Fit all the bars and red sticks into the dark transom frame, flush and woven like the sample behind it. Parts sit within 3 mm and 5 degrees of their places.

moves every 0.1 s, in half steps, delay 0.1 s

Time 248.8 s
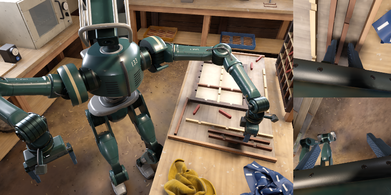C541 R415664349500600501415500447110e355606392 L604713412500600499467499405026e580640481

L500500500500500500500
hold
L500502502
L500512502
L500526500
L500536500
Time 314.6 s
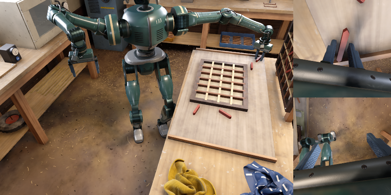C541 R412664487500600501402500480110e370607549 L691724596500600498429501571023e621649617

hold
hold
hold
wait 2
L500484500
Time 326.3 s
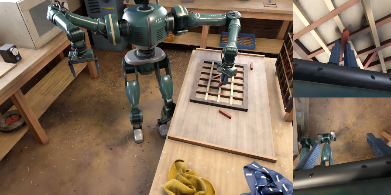C541 R412664487500600501402500480110e370606549 L607712517499600499451501587011e624643590

L536518533
L523518520502504500500
L511518509
L504514504
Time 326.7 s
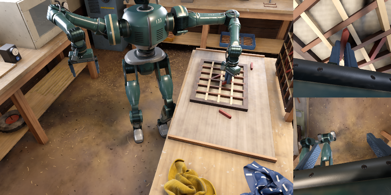C541 R412664487500600501402500480110e370606549 L613716522499600499455500589011e624644595

hold
L498502500
hold
hold
L500504500
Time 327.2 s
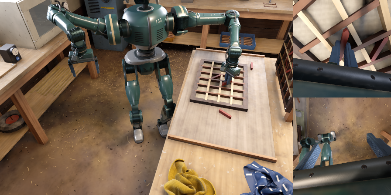C541 R412664487500600501402500480110e370606549 L613716522499600499455500589011e624644595

L500506500500500498500
L500508500
L500506500
L500508500
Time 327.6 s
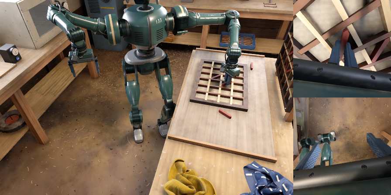C541 R412664487500600501402500480110e370606549 L613718522500600500455500589011e624644594

L500510498
L500514498
L500516500
L500518500
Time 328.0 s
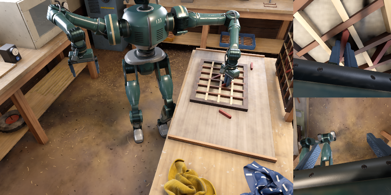C541 R412664487500600501402500480110e370606549 L613721522500600500455501589011e624644594

L500516500
L500510500
hold
hold
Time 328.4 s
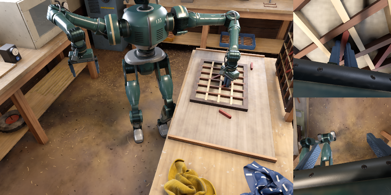C541 R412664487500600501402500480110e370606549 L613723522500600499455501589011e624645593

L500504500500500500511
hold
hold
hold
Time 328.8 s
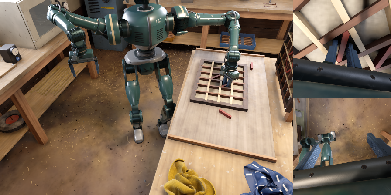C541 R412664487500600501402500480110e370606549 L613723522500600499455501589022e624645593

L500490502
L500472500
L504456504500496500500
L511450509500492500500
L525458522500486500505
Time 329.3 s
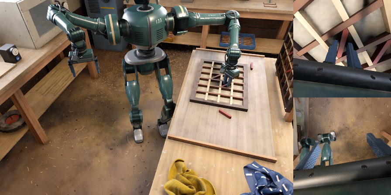C541 R412664487500600501402500480110e370606549 L613718522500600499454501589022e624644595

L538468533500478500500
L555478550500474500500
L570482561500474500500
L579486572500474500500
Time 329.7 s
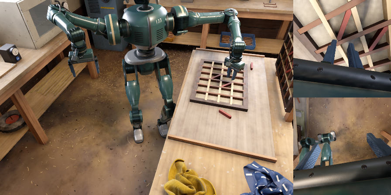C541 R412664487500600501402500480110e370606549 L623710531500600499440501580027e623644608

L581488574500474500500e484512565
L581490572500474500500e482516555
L581494572502474500500e485514547
L581498572500474500500e485508541
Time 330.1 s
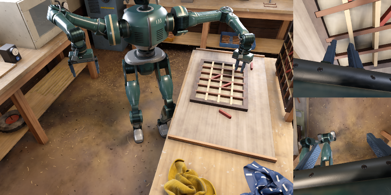C541 R412663487500600501402500480110e370606549 L640707546500600498426501567027e620647621

L581504574500474500500e485506537
L583506574500474500500e488508527
L583510574502474498500
L576514565500474498500
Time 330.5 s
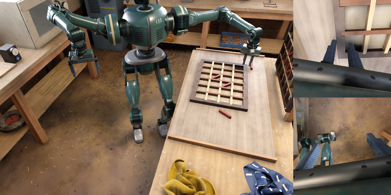C541 R412664487500600501402500480110e370606549 L657708562499600498414500552027e617648627

L562516554500474498500
L545518541500476500500
L530520526500482500500
L517516513500490500500
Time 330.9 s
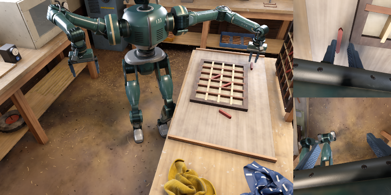C541 R412664487500600501402500480110e370606549 L669712573499600498406500535027e617648627

L508508507
hold
hold
hold
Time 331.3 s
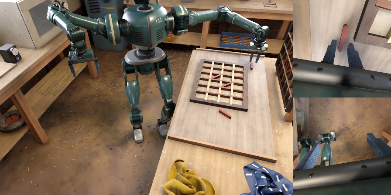C541 R412664487500600501402500480110e370606549 L671714574500600498406500533027e617648627

L498512500
L498526500
L498536498e500506496
L500538498500498500500
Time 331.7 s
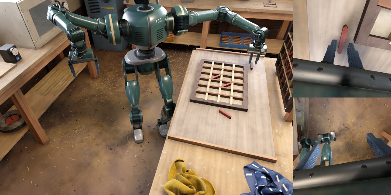C541 R412664487500600501402500480110e370606549 L671718574500600498406500533027e618648626

L500532500
L500524502
L500512500
hold
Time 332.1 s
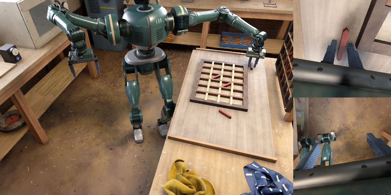C541 R412664487500600501402500480110e370606549 L671724574500600498405500532027e618648625

L500500500
L500500500500500500473
hold
hold
hold
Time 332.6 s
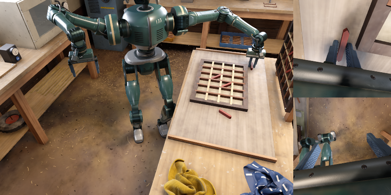C541 R412664487500600501402500480110e370606549 L671724574500600498405500532012e618648625

hold
hold
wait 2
L500482500
L498464500
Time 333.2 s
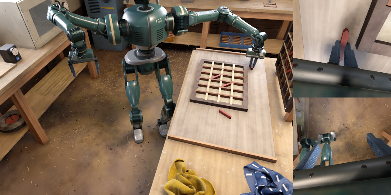C541 R412664487500600501402500480110e370606549 L671723574500600499405500532011e618648625

L492454495
L483456489
L466464476500494500500
L450474467500484500500e495504510
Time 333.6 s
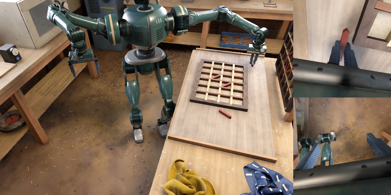C541 R412664487500600501402500480110e370606549 L668714572500600498405501532011e617648628

L433482457500474500500e498504506
L421486447500468500500e500502500
L414488442500466500500e502502494
L412492440500464502500e507500484
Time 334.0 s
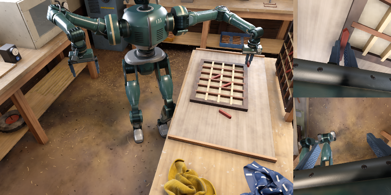C541 R412664487500600501402500480110e370606549 L653710563501600499401501513011e617649628

L414498442500464502500e509496481
L414502442500464502500e512496475
L412506442500462500500
L416510444500462500500
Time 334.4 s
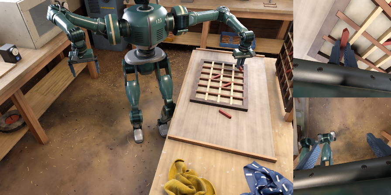C541 R412664487500600501402500480110e370606549 L635710550500600499401500487011e619648623

L427514453500464502500
L442518462498466502500
L460520473498470502500
L475520484500478500500
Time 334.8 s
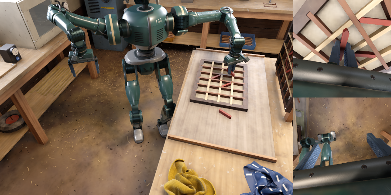C541 R412664487500600501402500480110e370606549 L620713541500600499408500462011e622646615

L489516491500488500500
L496512498
L500508500
hold
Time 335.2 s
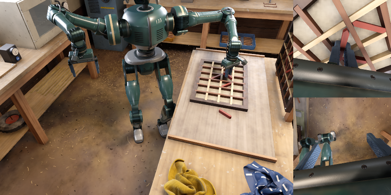C541 R412664487500600501402500480110e370606549 L618716539500600499411500455011e622645613

hold
hold
L500502500
L502506500
L502508500
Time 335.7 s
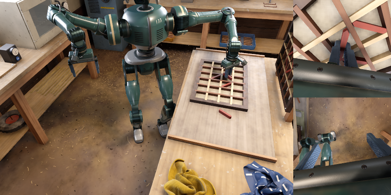C541 R412664487500600501402500480110e370606549 L618717539500600499411500455011e622645613

L500506500
L500508500
L500510500
L500514500
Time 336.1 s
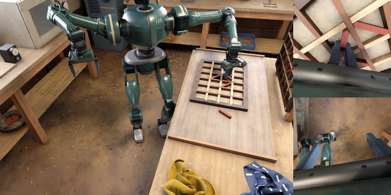C541 R412664487500600501402500480110e370606549 L618719539500600499411500455011e622645612

L500518500
L500518500
L500516500
L500510500
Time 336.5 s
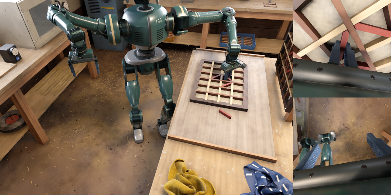C541 R412664487500600501402500480110e370606549 L618723539500600499411500455011e623645611

hold
hold
L500502500500502500511
hold
hold
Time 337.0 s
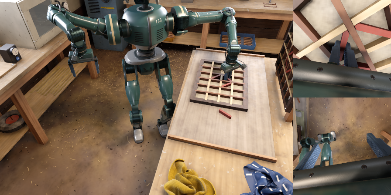C541 R412664487500600501402500480110e370606549 L618723539500600499411500455011e623645611

hold
L500496500
L500482500
L498464498
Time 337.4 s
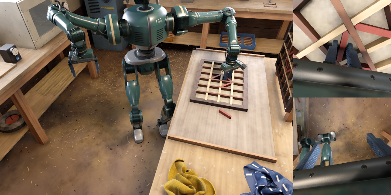C541 R412664487500600501402500480110e370606549 L618723539500600499410500456022e623645611

L497454490
L494454478500498500506
L487464457
L482472439
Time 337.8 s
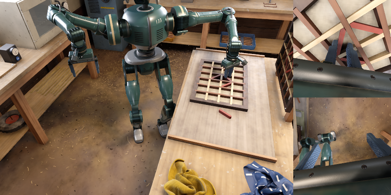C541 R412664487500600501402500480110e370606549 L617714537500600499411500455022e623645611

L476480418
L471482400e503480396
L467486394500494500500e496476387
L467488392500486500500e488480389
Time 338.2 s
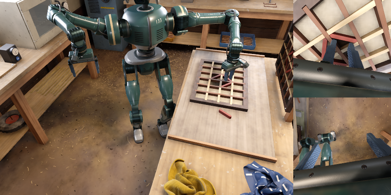C541 R412663487500600501402500480110e370606549 L612709517500600499411500455028e624641588

L467492394500478500500e478482388
L467494394500472500500e471488396
L467498392498474500500e463494397
L467504392498482500500
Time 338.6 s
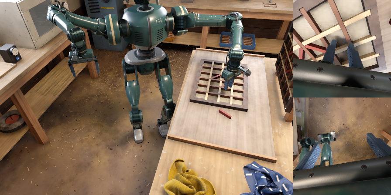C541 R412663487500600501402500480110e370606549 L604707494499600500420499440028e618638564

L467510392498490500500
L467514396
L472516410
L479518428
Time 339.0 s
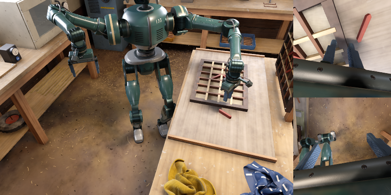C541 R412664487500600501402500480110e370606549 L597709472499600499424499435028e605641544

L487520451
L492520469
L497514484
hold
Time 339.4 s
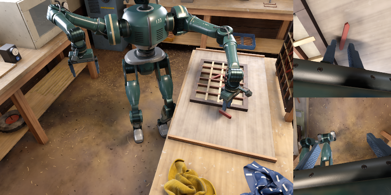C541 R412664487500600501402500480110e370606549 L595713463499600499424499435028e599644537

L502500500
hold
hold
hold
